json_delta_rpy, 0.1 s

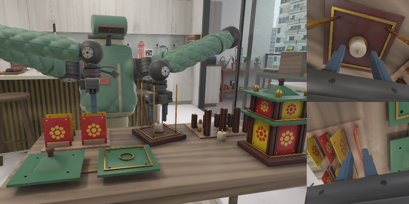R 665 -107 908, 0 0 -100, 100 -6 0, 20. L 635 153 839, -1 -1 -100, -24 97 0, 51. Camera 1490 -108 1115, -94 26 -22, 27 96 1

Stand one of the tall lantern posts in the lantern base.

{"left": {"position": {"x": -0.1, "y": 0.6, "z": 19.3}}}
